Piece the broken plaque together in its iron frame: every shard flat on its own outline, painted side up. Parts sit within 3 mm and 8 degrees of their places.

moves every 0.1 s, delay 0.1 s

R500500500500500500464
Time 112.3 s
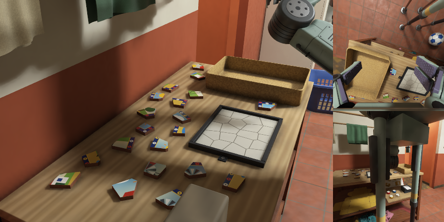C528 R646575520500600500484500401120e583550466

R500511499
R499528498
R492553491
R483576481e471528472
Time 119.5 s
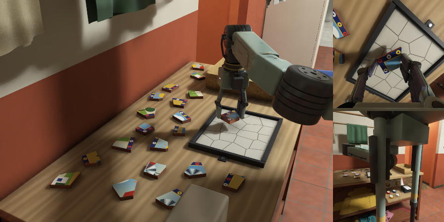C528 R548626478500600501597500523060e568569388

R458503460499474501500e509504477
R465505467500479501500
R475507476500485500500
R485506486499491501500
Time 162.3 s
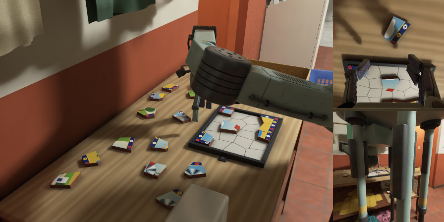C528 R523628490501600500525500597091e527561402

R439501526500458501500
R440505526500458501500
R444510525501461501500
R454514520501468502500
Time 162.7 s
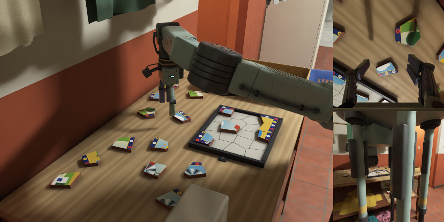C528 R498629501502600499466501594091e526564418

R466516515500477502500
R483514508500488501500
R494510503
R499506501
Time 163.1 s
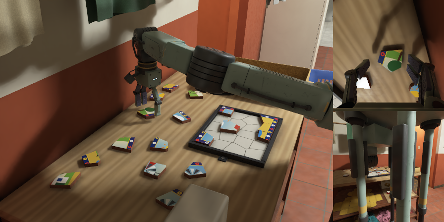C528 R486635506501600500440501580091e526569426

hold
R500501501500500501500
R500500500
hold
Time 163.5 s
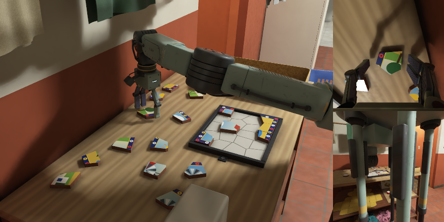C528 R486636506500600500440500580091e526569426

R500500500500500500467
R500500500
hold
hold
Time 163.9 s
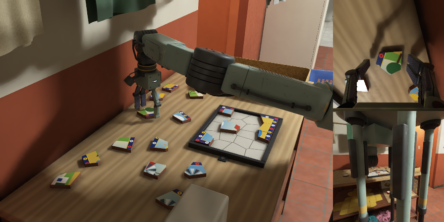C528 R486636506500600500440500580084e526569426

hold
hold
hold
hold
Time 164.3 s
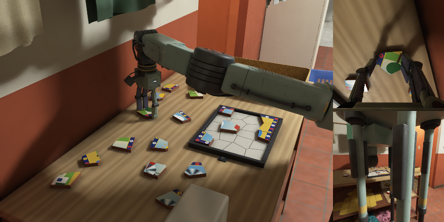C528 R486636506500600500440500580063e526569426

R500499500500500500494
R500494500
R501487500500502500500
R507480499500509500500
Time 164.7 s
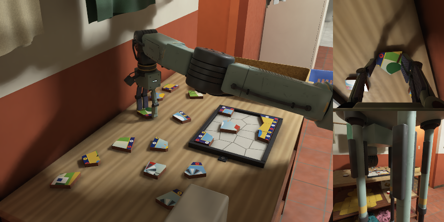C528 R486634506500600500440500580063e526568425

R515478498500518500500
R526482496500533500500
R536490495500545499500
R541496494500551499500
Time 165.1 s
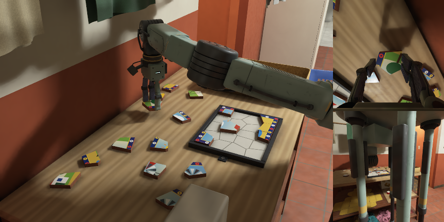C528 R494626505499600500473500596063e526563419

R542498494500552499500e497503482
R543499494500555500500
R542500494500554500500
R543501494500554499500
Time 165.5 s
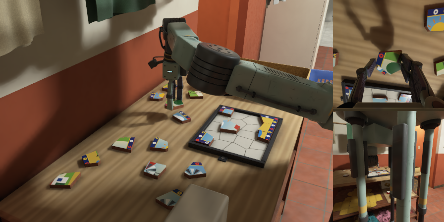C528 R512626503499600500549500587063e525564412

R542500494499553499500
R544500493499555499500
R544500494500555500500
R543500494500554499500
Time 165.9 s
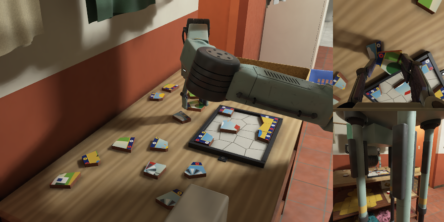C528 R530626500500600500596500526063e525566410

R542500494500553499500
R542500494500553499500
R542500494500553500500
R543500495500554500500
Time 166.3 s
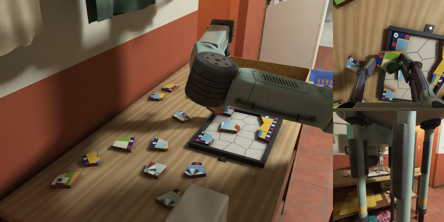C528 R548626497500600500587500450063e524569411

R543500495499554500500e498512513
R543501494499554499500
R541502494500552499500
R533504495500543500500
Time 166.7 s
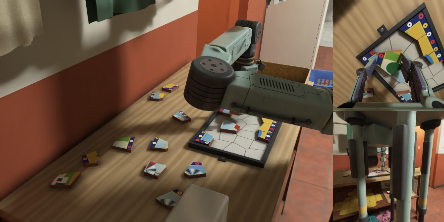C528 R567626495500600500526500403063e524574417

R526507496500533500500
R515507498499519499500
R506505499
R501502500500501500500
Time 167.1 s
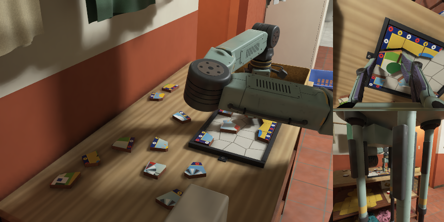C528 R576629493500600500485500401063e524576420

hold
hold
R499500501
R499501501
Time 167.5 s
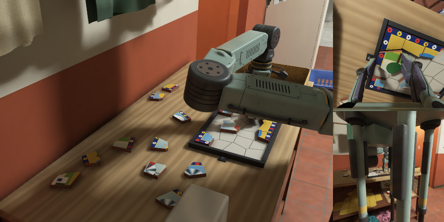C528 R576629494500600500485500401063e524576420

R500502500
R500504500
R500506500
R500506500
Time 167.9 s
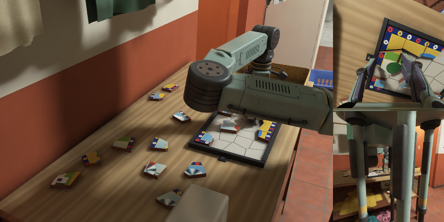C528 R576630494500600500485500401063e524577420

R500506499
R500505499
R500504500
hold
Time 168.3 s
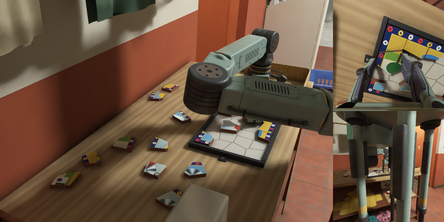C528 R576633494500600500485500401063e523578420

R500501500
hold
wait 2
R500500500500501500510
R500500500500501500509
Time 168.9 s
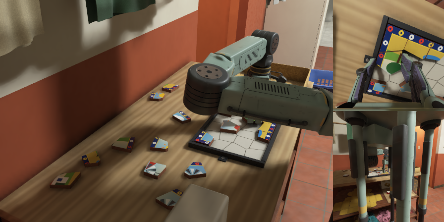C528 R576633494500600500485500401063e523578420

hold
hold
hold
hold
R499496500500500500513
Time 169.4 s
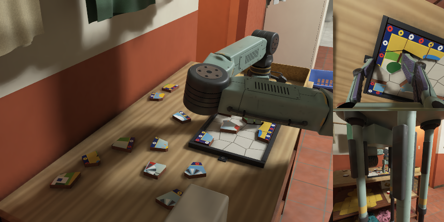C528 R576633494500600500484500401072e523578420

R495492500500501500500
R480489501500507500500
R464489503500513500500
R448492504500518500500
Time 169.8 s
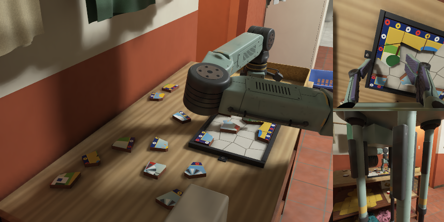C528 R568629494500600500474500403085e523578416

R438497504500522500500
R433499504500524500500
R431501503500525500500
R433504504501525501500
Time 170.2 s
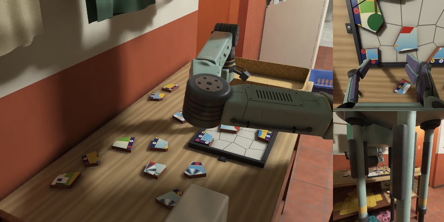C528 R541628496501600500444500417085e522581408

R435508504501524501500
R447512503500519501500
R463515502500513501500
R480513502500507502500
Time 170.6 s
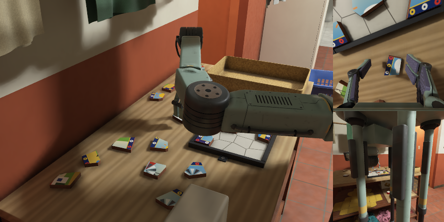C528 R518633497501600500423501436085e522584407

R493510501
hold
R500502500
Re500503499
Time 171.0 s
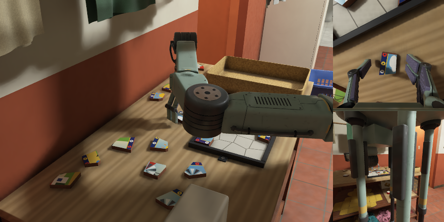C528 R516635497500600500422500438085e522585408

hold
hold
R501499501500501500460
R501500501500501500460
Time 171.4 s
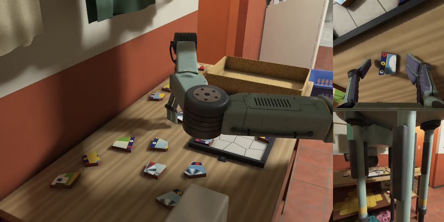C528 R516635497500600500421500438084e522586408

R500500500500500500460
R500500500500500500460
R500500500500500500464
hold
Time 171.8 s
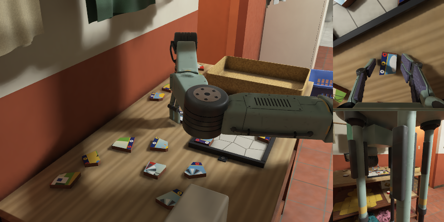C528 R516635497500600500421500438054e522586408

hold
hold
hold
hold
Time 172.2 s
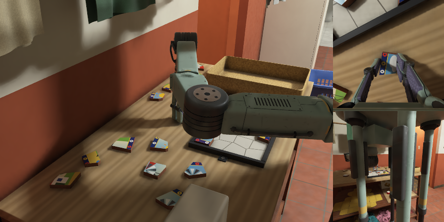C528 R516635497500600500421500438040e522586408

R500499500500500500494
R500494500
R500488500500498500500
R503481498500492500500
R507478496500483500500
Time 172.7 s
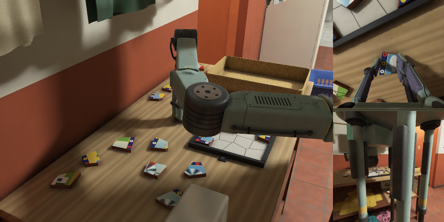C528 R517631497500600500424500435040e522583408

R513481494500470500500e502476492
R517489492500459499500e503475489
R520496490500454499500
R520500490500451499500
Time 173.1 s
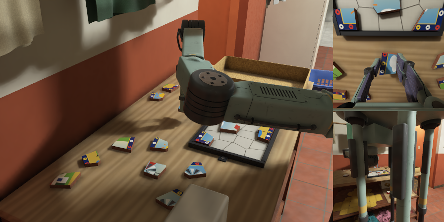C528 R523625493500600500469500405040e523575404

R521499490500450500500
R521499490500450500500
R520500490500450499500
R520500490500450499500
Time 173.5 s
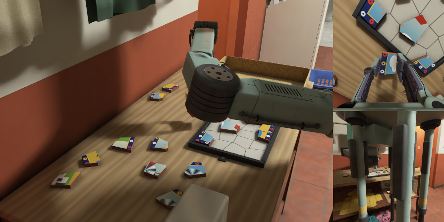C528 R532625489500600500540500408040e524570399

R521501490500450500500
R520502490500453500500e502495493
R516505492500459499500e500502494
R512507494500469499500
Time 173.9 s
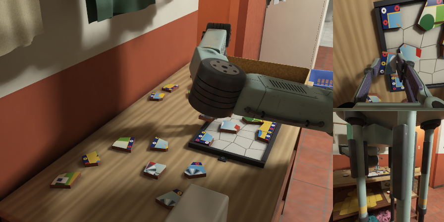C528 R540626485500600500588501453040e525567396

R507506497500482500500
R503504499500493500500
R500503500
hold
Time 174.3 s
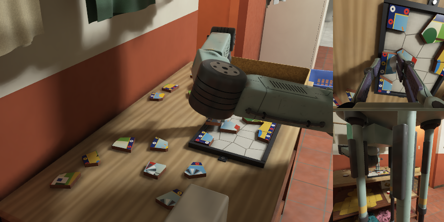C528 R542629484500600500595500468040e525567396

R500500500
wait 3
R500501499
R500503499
R500505500
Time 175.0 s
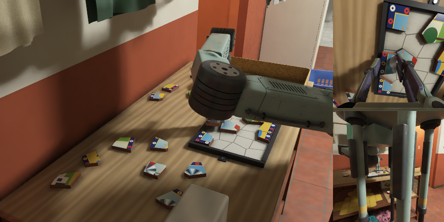C528 R542629484500600500595500468040e525568395

R500505500
R501505500
R501505500
R501504501
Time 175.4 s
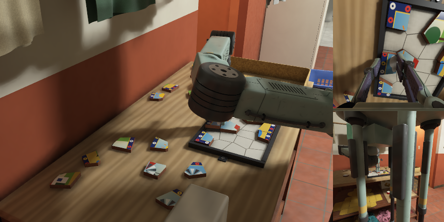C528 R542632484500600500595500468040e525569395

hold
hold
hold
R500500500500500500510
R500500500500500500509
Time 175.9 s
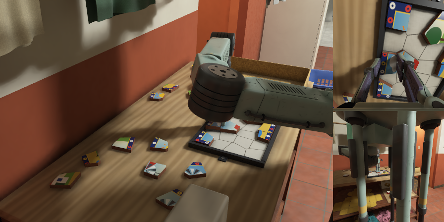C528 R542632485500600500595500468040e525569396

hold
hold
hold
hold
R499496499500500500537
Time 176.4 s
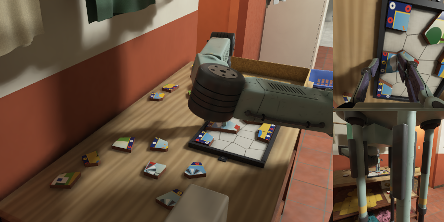C528 R542632485500600500595500468049e525569396

R496493497
R485490490
R472490482500499500500
R458493474
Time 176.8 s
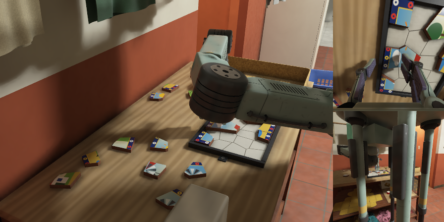C528 R536628480500600500595500468073e526568390

R449497469
R446500466
R446500466
R444500465
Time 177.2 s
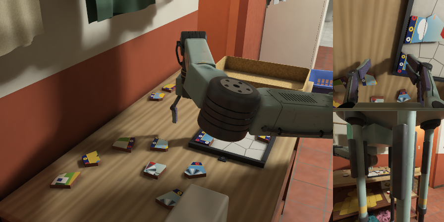C528 R514628467500600501595500469086e529570377

R445500466499499501500
R445501465
R445501466
R445500466500499500500
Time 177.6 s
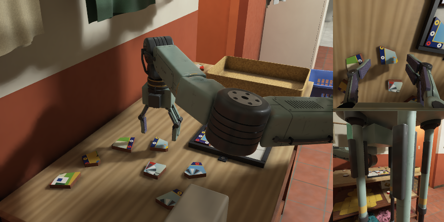C528 R491628452500600500595500469086e531572371

R446500466
R447500467
R446500467
R445500467
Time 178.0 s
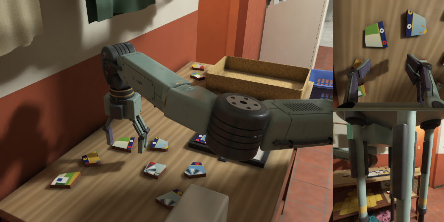C528 R468627437501600500595499470086e530574373

R446502467
R447505468499499502500
R449509470
R458513476
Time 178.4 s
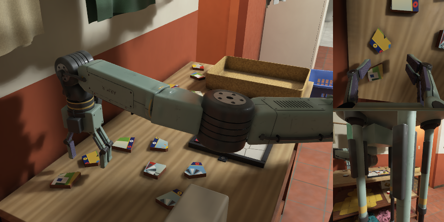C528 R445629422501600500596499471086e526577384

R470515484
R484513492
R493510498
R498505501500500501500
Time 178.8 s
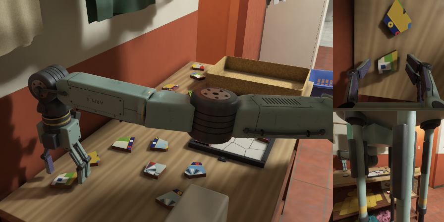C528 R437635417500600500596500471086e524580393

hold
hold
hold
R500500501
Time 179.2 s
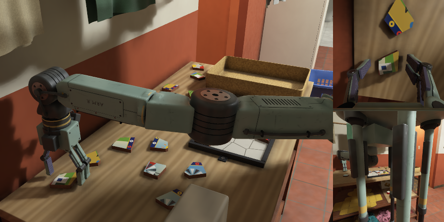C528 R437635418500600500596500471086e524580393

R500500501500500500460
R500500501500500500460
R500500500500500500460
R500500500500500500464
hold
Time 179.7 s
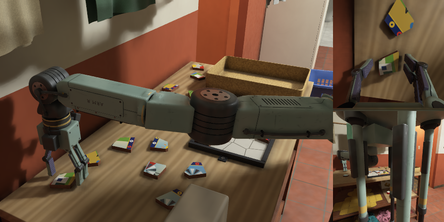C528 R437635418500600500596500471068e524580393

hold
hold
hold
hold
